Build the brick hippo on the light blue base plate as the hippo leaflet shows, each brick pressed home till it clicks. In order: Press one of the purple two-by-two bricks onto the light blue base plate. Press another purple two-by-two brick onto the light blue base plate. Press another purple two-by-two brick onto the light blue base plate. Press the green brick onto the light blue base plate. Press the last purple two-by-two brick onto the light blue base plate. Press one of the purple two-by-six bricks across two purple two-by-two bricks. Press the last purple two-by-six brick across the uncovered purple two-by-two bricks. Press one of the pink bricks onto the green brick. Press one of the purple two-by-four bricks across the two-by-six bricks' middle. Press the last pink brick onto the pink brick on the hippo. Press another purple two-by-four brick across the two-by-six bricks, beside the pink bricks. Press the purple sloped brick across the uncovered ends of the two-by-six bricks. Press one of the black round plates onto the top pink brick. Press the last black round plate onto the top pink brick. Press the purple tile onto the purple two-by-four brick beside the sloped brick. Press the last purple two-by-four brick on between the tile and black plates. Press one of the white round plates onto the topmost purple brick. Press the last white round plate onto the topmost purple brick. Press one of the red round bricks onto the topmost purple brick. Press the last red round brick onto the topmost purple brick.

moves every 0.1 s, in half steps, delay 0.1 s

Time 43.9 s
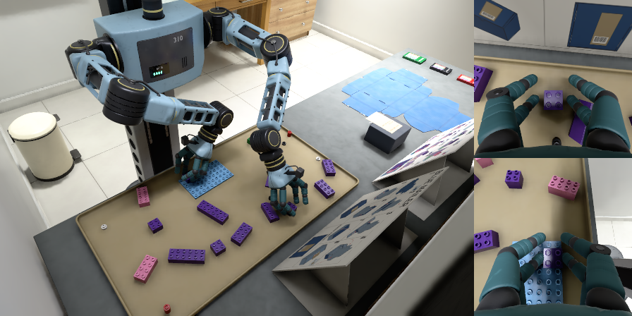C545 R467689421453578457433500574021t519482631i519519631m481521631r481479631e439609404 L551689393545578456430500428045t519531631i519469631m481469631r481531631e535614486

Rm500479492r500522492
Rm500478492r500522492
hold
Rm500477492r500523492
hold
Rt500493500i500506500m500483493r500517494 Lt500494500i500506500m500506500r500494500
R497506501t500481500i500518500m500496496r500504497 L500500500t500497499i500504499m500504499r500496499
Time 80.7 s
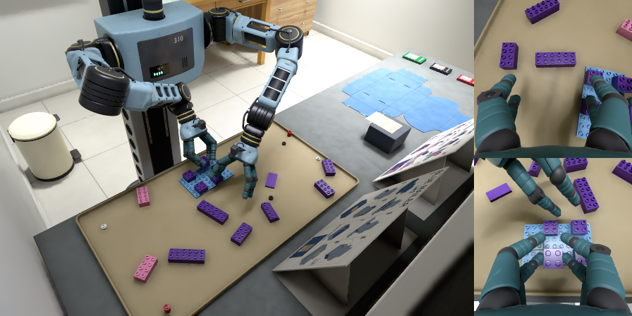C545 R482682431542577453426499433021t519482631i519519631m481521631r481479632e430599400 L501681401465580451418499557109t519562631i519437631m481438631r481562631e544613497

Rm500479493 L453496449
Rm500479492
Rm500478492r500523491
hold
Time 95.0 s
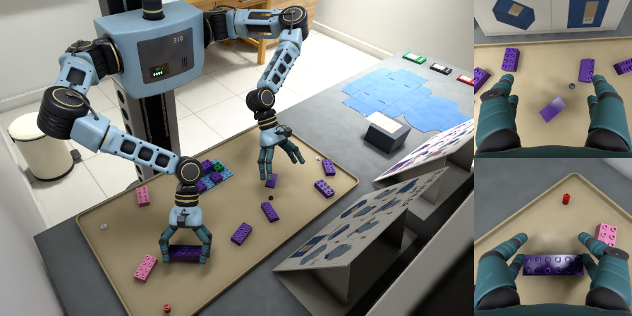C545 R476685349500578437400500499074t519455631i519545631m481553629r481447629e408608391 L546675418536578449419500442112t519566631i519434631m481434631r481566631e550601511

R514450617500464500500m500480501r500520501 L657520489499506497500
R517466642500458500500m500478501r500522501e486468503 L653520489498506499500
R518482656500454500500m500477501r500523501 L633516490498506499500
R518492662500452500500m500475501r500525501 L604514492
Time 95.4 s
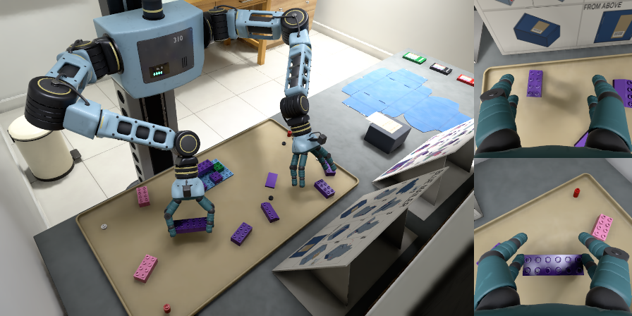C545 R478677366512577438402500481075t519454631i519546631m481553629r481447629e403602391 L571678415534578448417500445112t519566631i519434631m481434631r481566631e552604515

R519496664502450501500m500474501r500526501 L564506495
R517498664502450501500m500473501r500527501 L531504497
R517500664502450501500m500471500r500529500e544492509
R518500662502450501500m500470500r500530500
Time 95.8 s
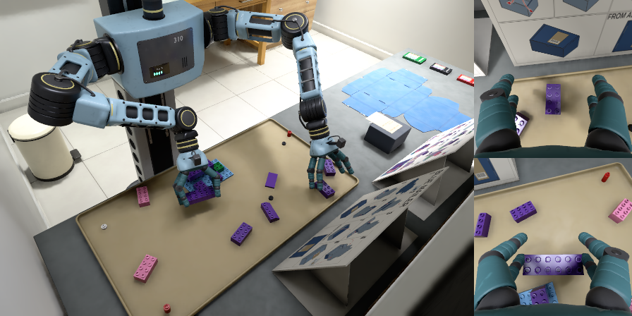C545 R482677392528577443411500455075t519454631i519546631m481553630r481447630e405600391 L582680414534578447416500446112t519566631i519434631m481434631r481566631e552607514

R515500641502456501500m500469500r500531500
R511500614502466501500m500467499r500533499
R506500571500478500500m500466499r500534499
R502502537m500465498r500535498
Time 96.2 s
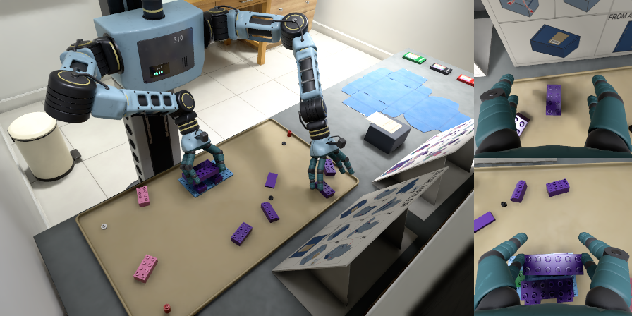C545 R485676413540578451423500436075t519454631i519546631m481553630r481447630e413599393 L582680414534578447416500446112t519566631i519434631m481434631r481566631e552607513

Rm500463498r500537498
R498500506m500462498r500538498
Rm500461497r500539497
Rm500460496r500540496
Rm500459496r500542496
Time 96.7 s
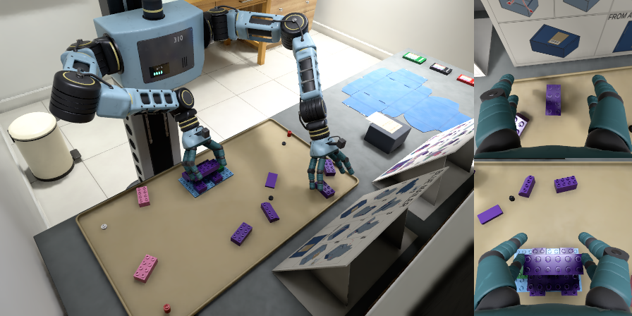C545 R486677416542578452425500434075t519454631i519546631m481552630r481447630e416599394 L582680414534578447416500446112t519566631i519434631m481434631r481566631e552607513

Rm500457495r500543495
Rm500456495r500544495
Rm500455494r500545494
Rm500454494r500546494
Rm500453493r500547493
Rm500452493r500548493
hold
hold
hold
L496498500
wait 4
R500502500502500501500
R503506499504500501500
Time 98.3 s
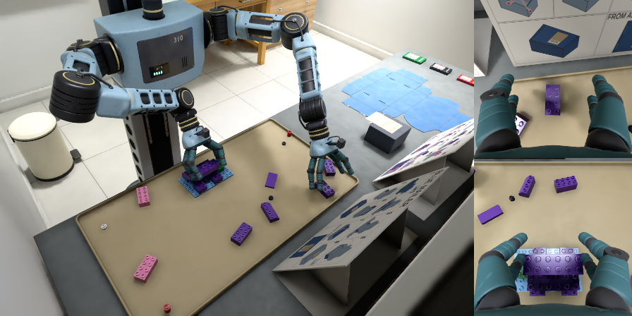C545 R486677416542578452425500434075t519454631i519546631m481552631r481448630e416599394 L581680414534578447416500446112t519566631i519434631m481434631r481566631e552607513

R501514498
R501520498
R498524499
R497524503
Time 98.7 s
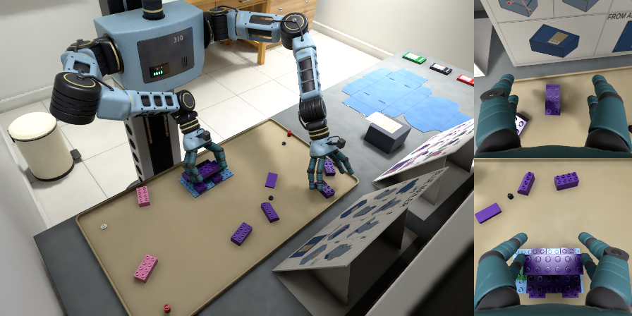C545 R486679416541579454425500434075t519454631i519546631m481552631r481448630e416600393 L581680414534578447416500446112t519566631i519434631m481434631r481566631e552607513

R496520505
R497514503
R497508501
R497506501
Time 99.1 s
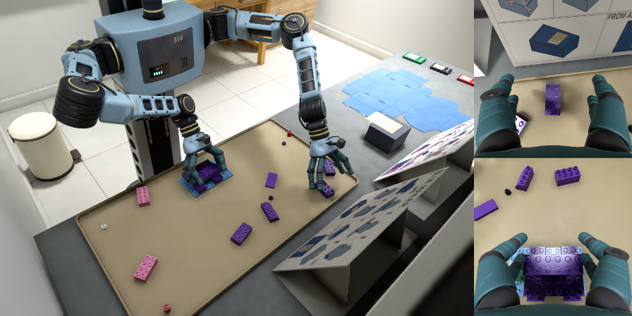C545 R486682416541579454425500434075t519454631i519546631m481552631r481448630e417603393 L581680414534578447416500446112t519566631i519434631m481434631r481566631e552607513

R497506501
R497508501
R497512501
R497516501
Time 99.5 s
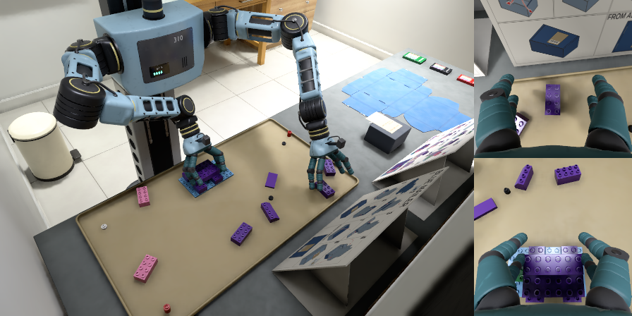C545 R486683416541579454425500434075t519454631i519546631m481552630r481448630e417603393 L581680414534578447416500446112t519566631i519434631m481434631r481566631e552607513

R498520499
R498520499
R498518499
hold
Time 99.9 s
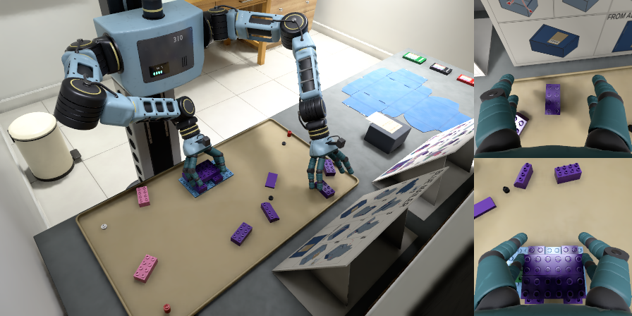C545 R486684416541578453425500434075t519454631i519546631m481552630r481448630e417604393 L581680414534577447416500446112t519566631i519434631m481434631r481566631e551607513

R498518499
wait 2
R498508499t500487500i500513500m500462500r500538500
R498498499t500481501i500520501m500471507r500529507
Ri500519500m500475508r500525508e500492500
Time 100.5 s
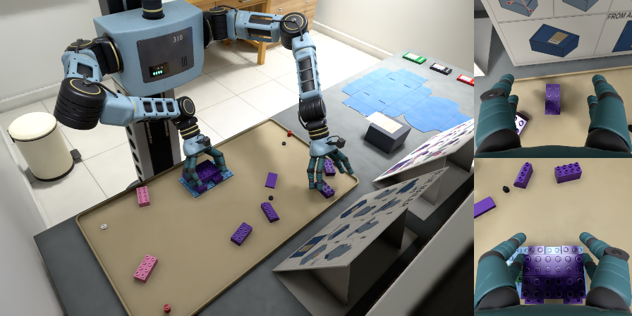C545 R486684416541579454425500434085t519449631i519550631m481553631r481447631e417604393 L581680414534578447416500446112t519566631i519434631m481434631r481566631e551607513

R498500499t500490499m500478507r500521507
Rt500496499m500481505r500519505
Rm500483504r500517504
Rm500486503r500514503
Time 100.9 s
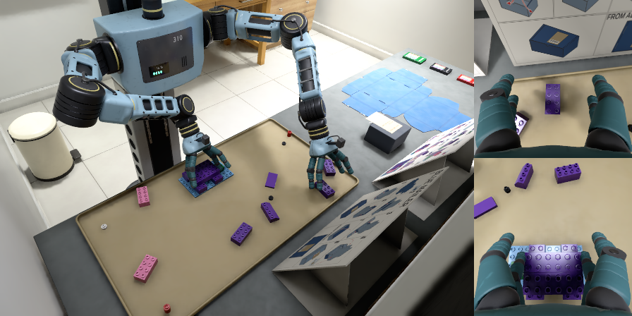C545 R485683417541579454425500434111t519434631i519566631m481554636r481446636e417603393 L581680414534577447416500446112t519566631i519434631m481434631r481566631e551607513

Rm500488502r500512502
Rm500490501r500510501
Rm500493501r500507501
Rm500495500r500505500
Rm500497500r500503500
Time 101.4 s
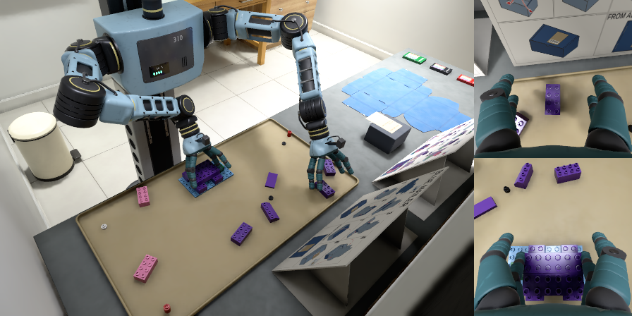C545 R486683417541579454425500434111t519434631i519566631m481554636r481445636e417603393 L581680414534578447416500446112t519566631i519434631m481434631r481566631e551607513

Rm500499499r500501499
R500500500m500502499r500499499
Rm500504499r500497499
Rm500505498r500496499
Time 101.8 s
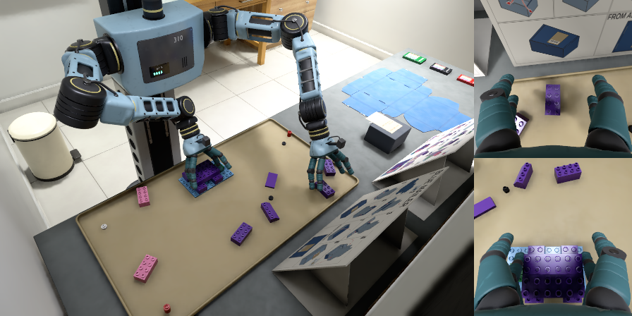C545 R486684416541579454425500434111t519434631i519566631m481556634r481444634e418603393 L581680414534578447416500446112t519566631i519434631m481434631r481566631e552607513

Rm500508497r500493498
Rm500508497r500492497
hold
hold
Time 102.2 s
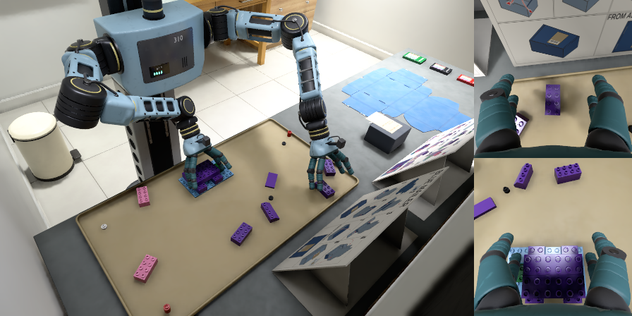C545 R486684416541579454425500434111t519434631i519566631m481563632r481437632e418603393 L581680414534578447416500446112t519566631i519434631m481434631r481566631e552607513

R497472501t500513500i500488500m500489499r500510499 Lt500488500i500512500m500512500r500488500
R494448500500504500500 L497500501
R479438494500522500500t500512500i500489500m500489500r500511500 L497502501500502500500m500512500r500488500
R460448486500542500500t500511500i500490500m500489500r500511500 L497502501t500491499i500510499m500511499r500489499
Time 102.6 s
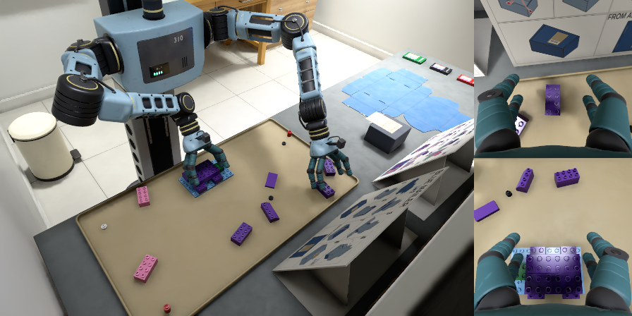C545 R486679416541579453424500435095t519445631i519557632m481556631r481444631e417601393 L581680414534578447416500446096t519556632i519444632m481444631r481556631e552607513

R444466478500562500500t500505500i500489500m500490500r500510500 Lt500490500i500510500m500511500r500489500
R433482474498574499500t500505500m500496500r500504500e509500504 L500502500t500489500i500511500m500511500r500488500
R425492473497582501500t500504500i500497500m500496500r500504500 L498504499t500489500i500511500m500512500r500488500
R420498473497586501500t500501500m500499500r500501500 Lt500489500i500511500m500512500r500488500
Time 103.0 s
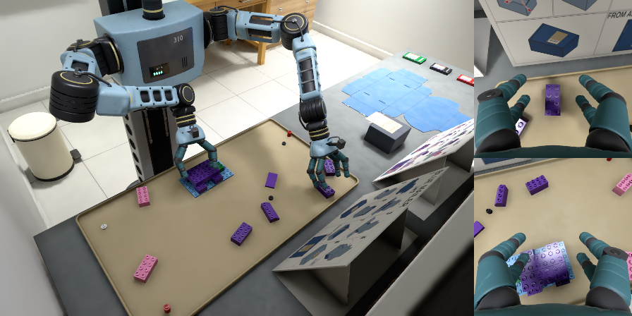C545 R477674413524579443408501462077t519452631i519546632m481547631r481452631e415599393 L582681414534578447415500447074t519545631i519454631m481455631r481544631e552608513

R420498473497586501500t500508500i500490500m500488500r500512500 L497502501t500489500i500511500m500512500r500488500
R420500473499586502500t500501500i500498500m500498500r500502500e497516497 L497502501t500496500i500510500m500505500r500495500
R422502474499586502500t500508500i500489500m500489500r500511500e496498499 L497502501t500495500i500505500m500505500r500495500
R421502476499588502500t500498500i500503500m500504500r500497500e492490499 L498504499t500499500i500501500m500501500r500499500
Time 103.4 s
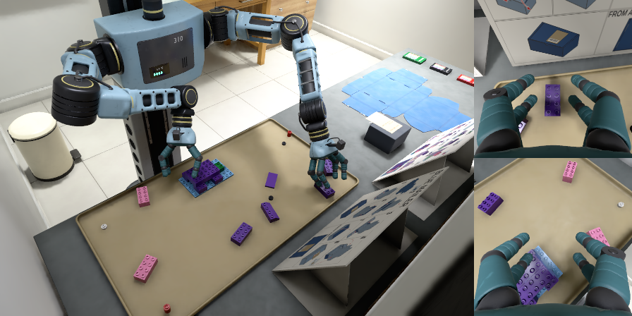C545 R464674408496579438400501507068t519457631i519542632m481541631r481458631e416601393 L581681414534578447415500447052t519534631i519466632m481466631r481533631e551608513

R421506476497588501500e491480501 L498510499t500493498i500509498m500511498r500489498
R421512476497588501500e482490497 L497520501t500499500i500502500m500501500r500499500
R421518476499588502500i500503499e474500494 L497530501t500492499i500513498m500512498r500488498
R421520476499588502500e463516490 L499538502t500501501i500498501m500497501r500503501
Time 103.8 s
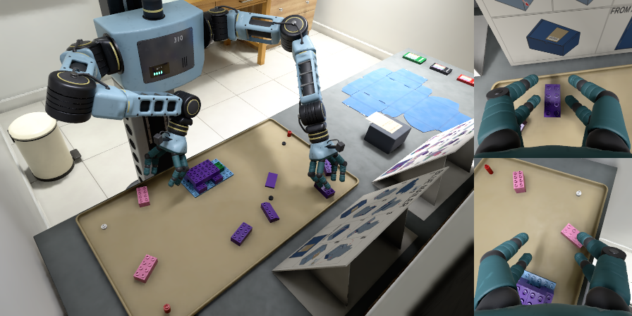C545 R451675405468578447414501552071t519456631i519544632m481544632r481456632e414599393 L581683414534578447415500447044t519530631i519471631m481472631r481528631e551609512

R423522476499586502500 L499534502t500501500i500498500
R425522477499584502500 L499526502
R435518481499572502500 Lm500497500
R448514486499558502500
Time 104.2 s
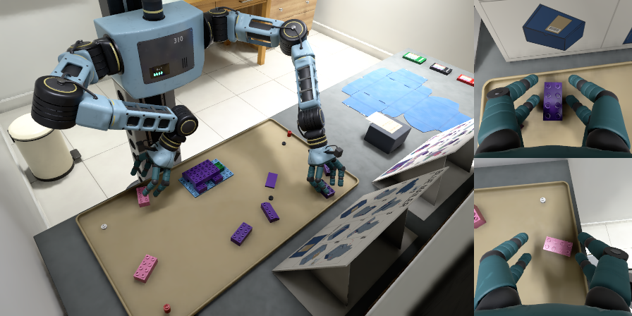C545 R439678401447578467447500585072t519456631i519545631m481545631r481456632e406602391 L582689414534578447415500447044t519531631i519470631m481470631r481530631e551612511

R467508491499536502500
hold
hold
R497500501500502500500
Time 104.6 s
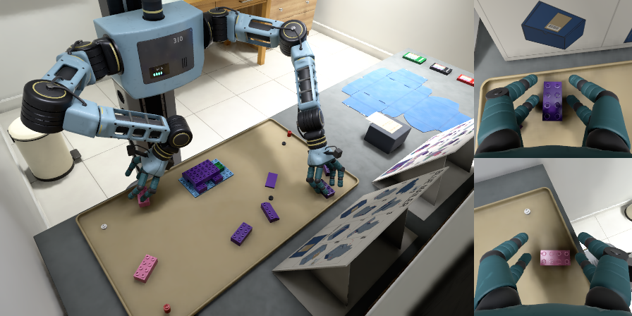C545 R433680400441578479466500594072t519456631i519545631m481545631r481456632e400604390 L582689414534578447415500447045t519531631i519469631m481469631r481530631e551612511

hold
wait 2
R499516504
R499532504
R499544504
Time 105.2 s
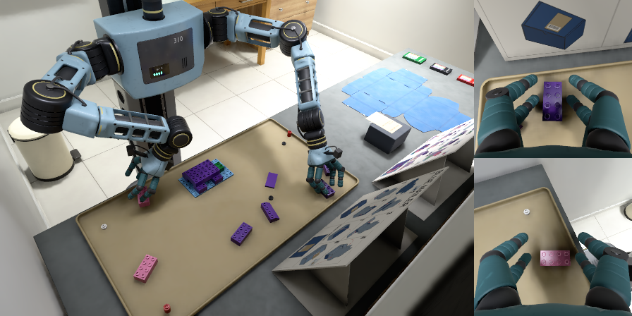C545 R433680400441578479466500594072t519456631i519545631m481545631r481456632e400604390 L582689414534578447415500447045t519531631i519469631m481469631r481530631e551612511

R499546504 L497500501
R499538504
R499528504
hold
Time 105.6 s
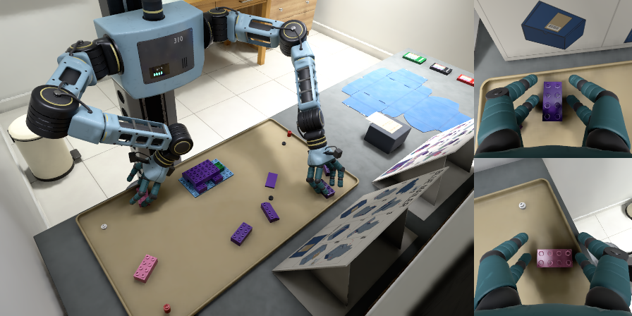C545 R433687400440577479466500594072t519456631i519545631m481545631r481456632e403608390 L582689414534578447415500447045t519531631i519469631m481469631r481530631e551612511

hold
hold
hold
R500502500t500506500i500494500m500495500r500505500
R500504500t500512500i500488500m500489500r500511500
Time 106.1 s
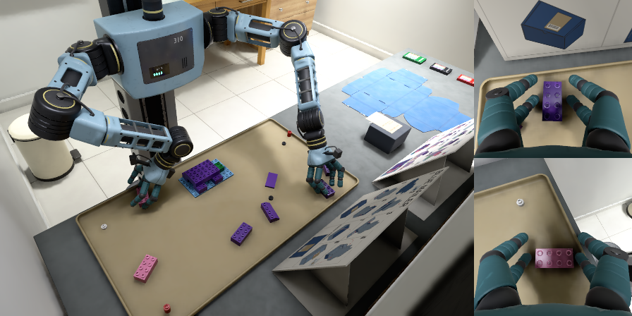C545 R433689400441578479466500594072t519456631i519545631m481545631r481456632e403609390 L581689414534578447415500447045t519531631i519469631m481469631r481530631e551612511

Ri500488500
Rt500510500i500489500m500489500r500511500
R497500501t500505500i500495500m500501500r500499500
Rt500501500i500499500m500499500r500501500
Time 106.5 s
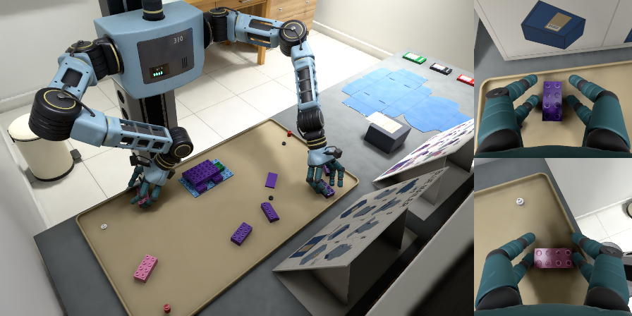C545 R433690400441578479466500594050t519467631i519534631m481539632r481462632e403609390 L581689414534578447415500447045t519531631i519469631m481469631r481530631e551612511

Rt500506498i500490498m500488498r500512498
R499494502t500515496i500476493m500473494r500527494
R501468503t500524492i500464486m500459487r500541487
R508440507t500518494i500471488r500539487
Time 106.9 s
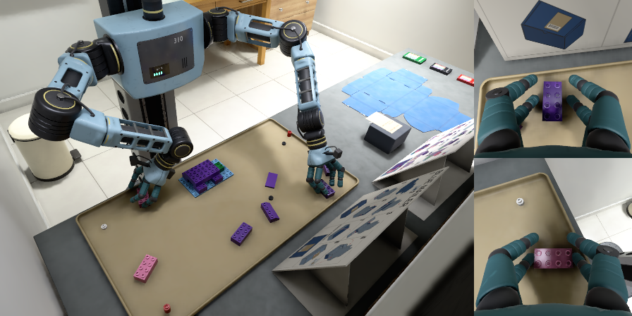C545 R433690400441578479466500594033t519475630i519524630m481538631r481463631e403609390 L581689414534578447415500447045t519531631i519469631m481469631r481530631e551612511

R537422525500494500500t500488503i500517505m500491500r500508500
R570420545500486500500t500481506i500527509m500490500r500509500e567460516
R607430566500478500500m500488499r500511499e616450533
R630440579500474500500m500486499r500513499e643444552
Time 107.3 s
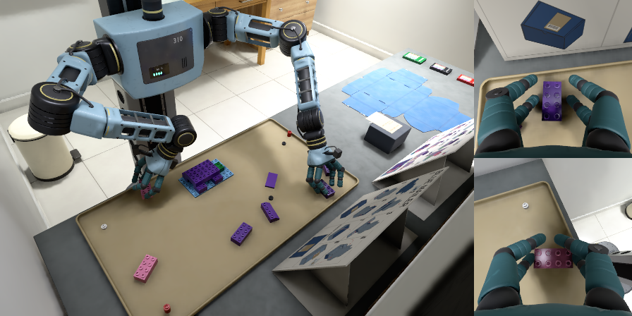C545 R438680403442578477464500593022t519477630i519516628m481538631r481463632e405605391 L581689413534578447415500447045t519531631i519469631m481469631r481530631e551612511

R644454587500472500500i500505501m500485499r500515499e655450572
R646468592500470500500m500483498r500517498e654458590
R648486593500470500500m500482498r500518498e648478604
R646504592501470498500m500481497r500520497e637504610
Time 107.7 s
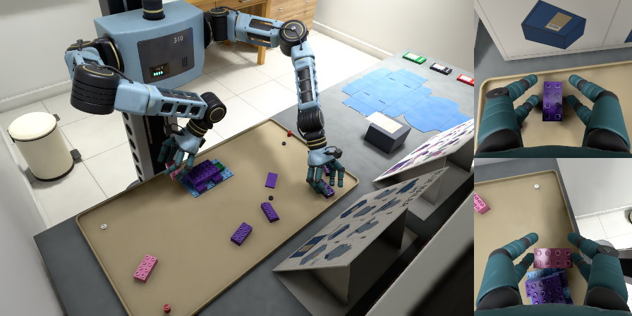C545 R460671415445577469450500587042t519471631i519529631m481537632r481462632e429596400 L582690414534578447415500447045t519531631i519469631m481469631r481530631e551612511

R640520587501472498500m500479497r500521497
R626530580501474498500m500478496r500522496
R591528557501480498500m500477496r500524496
R554524536m500475495r500525495
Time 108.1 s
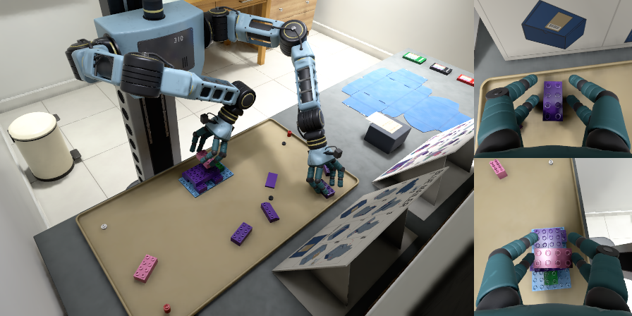C545 R483673428450577461438499578042t519471631i519530631m481537632r481463632e449598417 L582689414534578447415500447045t519531631i519469631m481469631r481530631e551612511

R522516515m500474495r500526494
Rm500473494r500528494
R500504500m500471493r500529493
Rm500470493r500530493
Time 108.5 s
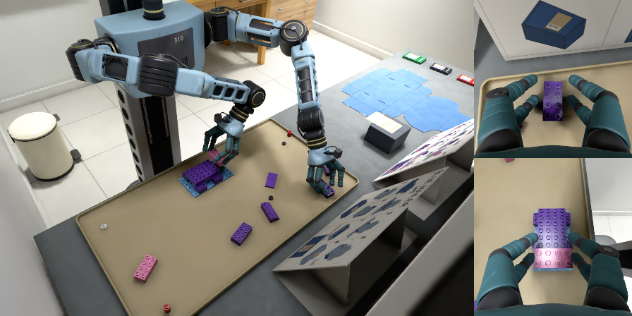C545 R490676432452577458434499575042t519471631i519530631m481537632r481463632e454602423 L582689414534578447415500447045t519531631i519469631m481469631r481530631e551612511

Rm500469492r500531492
Rm500468491r500532491
Rm500466491r500533491
Rm500465490r500534490
Rm500464489r500536489
Rm500463489r500537488
Rm500462488r500538488
Rm500461487r500539487
Rm500460486r500540486
Rm500459486r500541486
Rm500458485r500541485
Rm500457485r500542485
Rm500456484r500543485
R496500499r500544484
Rm500455484
Rr500545483
R496498500
Rm500455483
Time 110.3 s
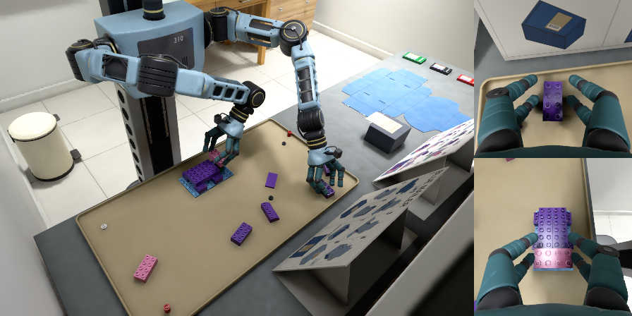C545 R490676432452577458434500575042t519471631i519530631m481537632r481464632e454602423 L582689414534578447415500447045t519531631i519469631m481469631r481530631e551612511

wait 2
R498510499501500498500
R498522499500500496500
R496530499
R494530498
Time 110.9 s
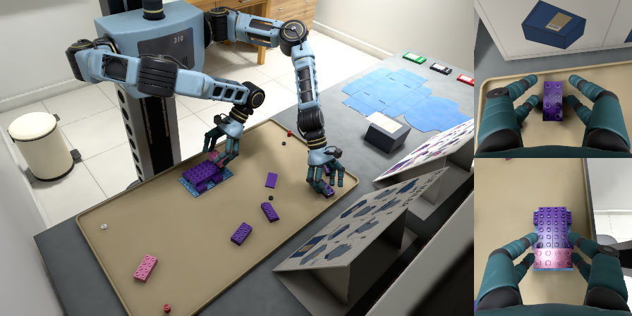C545 R490678432453578458434500575042t519471631i519530631m481536632r481464632e454603422 L582689414534578447415500447045t519531631i519469631m481469631r481530631e551612511

R494522498
R496514499
R496508499
R497506501
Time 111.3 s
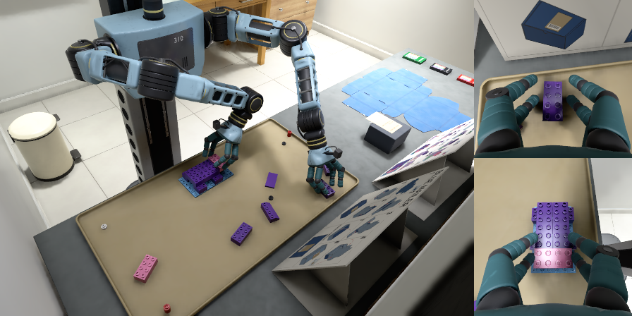C545 R490682432454578458434501575042t519471631i519530631m481536632r481464632e455605422 L582689414534578447415500447045t519531631i519469631m481469631r481530631e551612511

R497506501
R497508501
R496510500
R496516500
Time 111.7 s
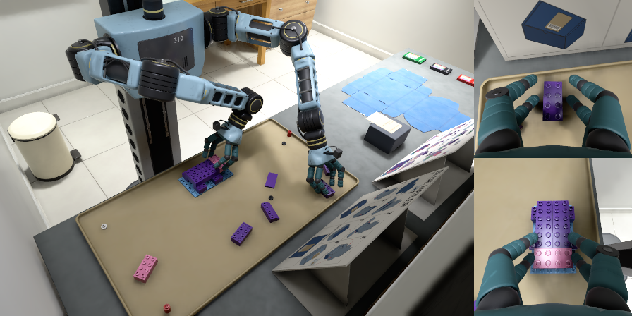C545 R490683432454578458434501575042t519471631i519530631m481536632r481464632e455605422 L582689414534578447415500447045t519531631i519469631m481469631r481530631e551612511

R496520499
R498520499
R496518499
hold
